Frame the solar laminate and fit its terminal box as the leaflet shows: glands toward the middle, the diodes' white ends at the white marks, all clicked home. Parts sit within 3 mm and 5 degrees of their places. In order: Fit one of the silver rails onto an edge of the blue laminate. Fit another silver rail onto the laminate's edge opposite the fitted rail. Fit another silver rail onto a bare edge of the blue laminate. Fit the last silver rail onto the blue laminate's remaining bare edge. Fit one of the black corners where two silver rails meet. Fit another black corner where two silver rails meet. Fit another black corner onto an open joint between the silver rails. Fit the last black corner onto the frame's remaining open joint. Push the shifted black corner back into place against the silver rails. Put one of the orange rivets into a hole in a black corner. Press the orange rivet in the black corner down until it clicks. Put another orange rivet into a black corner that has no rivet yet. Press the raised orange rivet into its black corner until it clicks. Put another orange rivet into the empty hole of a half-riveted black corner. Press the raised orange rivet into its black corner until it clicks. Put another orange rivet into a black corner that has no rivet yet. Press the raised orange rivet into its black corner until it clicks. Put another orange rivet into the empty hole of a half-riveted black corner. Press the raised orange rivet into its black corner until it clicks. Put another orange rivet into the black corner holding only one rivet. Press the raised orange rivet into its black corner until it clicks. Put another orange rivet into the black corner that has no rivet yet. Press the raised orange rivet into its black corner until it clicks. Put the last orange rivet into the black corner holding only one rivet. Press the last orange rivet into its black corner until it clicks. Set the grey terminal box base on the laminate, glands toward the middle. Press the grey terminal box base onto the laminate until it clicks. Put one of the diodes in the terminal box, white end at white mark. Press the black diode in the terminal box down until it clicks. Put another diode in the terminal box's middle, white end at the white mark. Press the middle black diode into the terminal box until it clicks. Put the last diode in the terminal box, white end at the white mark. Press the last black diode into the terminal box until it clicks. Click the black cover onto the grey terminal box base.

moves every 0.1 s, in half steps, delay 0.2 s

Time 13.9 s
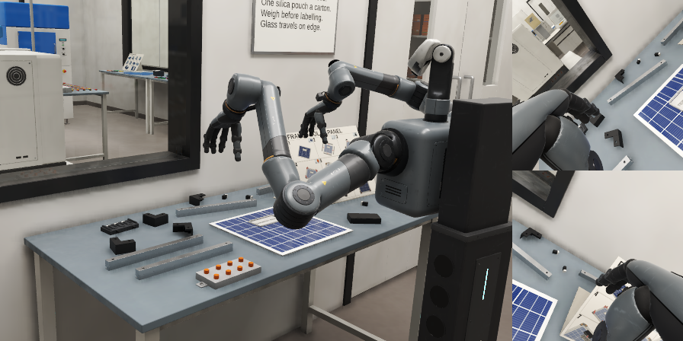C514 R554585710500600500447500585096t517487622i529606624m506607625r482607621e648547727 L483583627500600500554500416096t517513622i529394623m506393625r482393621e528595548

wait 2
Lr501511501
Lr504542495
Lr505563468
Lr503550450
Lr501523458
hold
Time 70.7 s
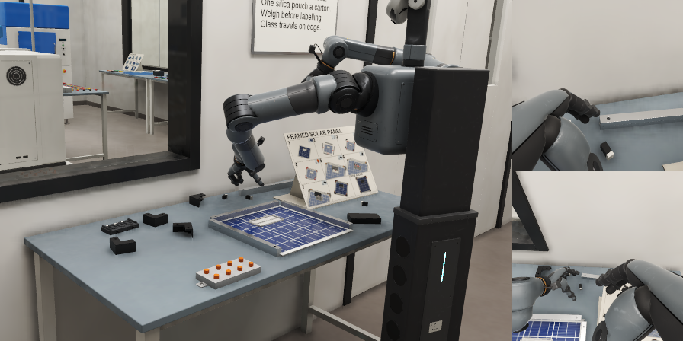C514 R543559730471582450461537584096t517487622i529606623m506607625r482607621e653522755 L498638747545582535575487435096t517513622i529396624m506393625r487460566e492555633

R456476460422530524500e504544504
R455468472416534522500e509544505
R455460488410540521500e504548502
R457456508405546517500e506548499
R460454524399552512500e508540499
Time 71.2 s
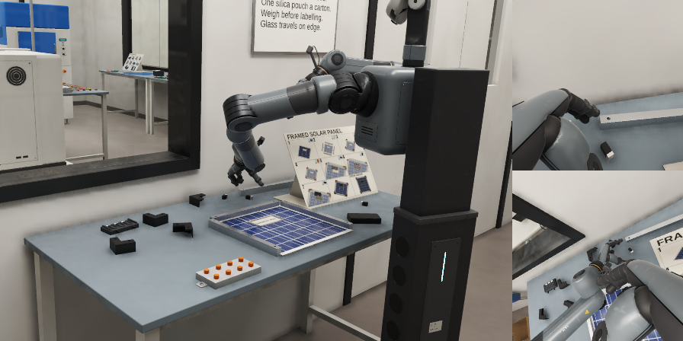C514 R531552716442526423465578552096t517487622i529606623m506607625r482607621e654533756 L498638747545582535575487435096t517513622i529396624m506393625r487460567e492555633

R469452531396552508500e510532499
R481456528400546504500e508522499
R490458521403538500500
R497464514407532497500
R503468510409528499500
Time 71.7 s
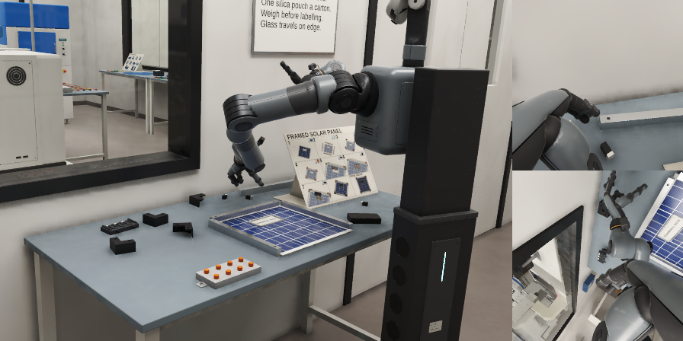C514 R520538723414462465466593485096t517487622i529606623m506607625r482607621e655542756 L498638747545582535575487435096t517513622i529396624m506393625r487460566e492555633

R507472507405524499500
R509478507401522500500
R511482507401520500500e506496501
R515488505402516502500e506492501
R517490504398514504500e508494501
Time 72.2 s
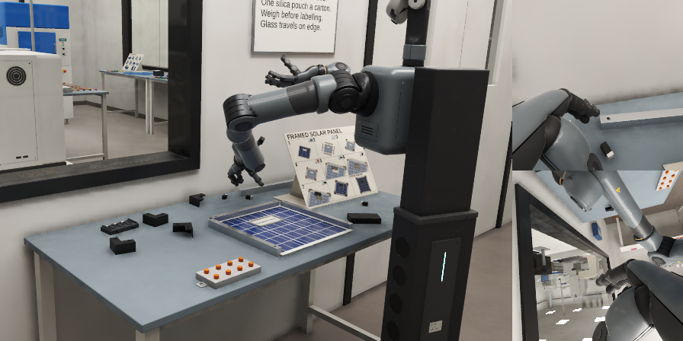C514 R520529728412461526455551426096t517487622i529606623m506607625r482607621e657542756 L498638747545582535575487435096t517513622i529396624m506393625r487460567e492555633

R519496504396514504500e504502500
R520498502396514506500e502498500
R520502502399514510500e502500500
R522502500399512512500e502496500
R524504500399512514500e504500500
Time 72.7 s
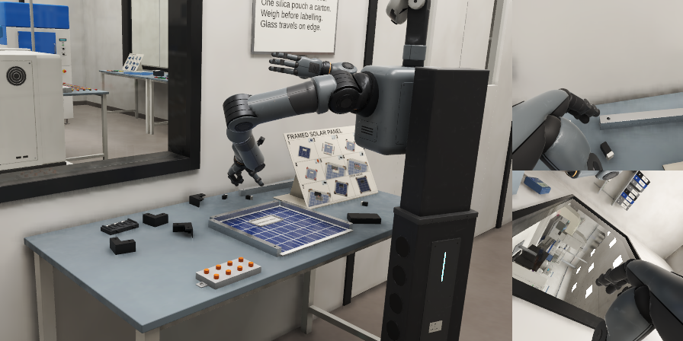C514 R525529731419502558443471423096t517487622i529606623m506607625r482607621e658541756 L498638747545582535575487435096t517513622i529396624m506393625r487460566e492555633

R526504501399514518500e502496500
R526506503403514520500e502494500
R528506503406516523500e502498500
R529506505410518525500e502498500
R531508507412520527500e506496501
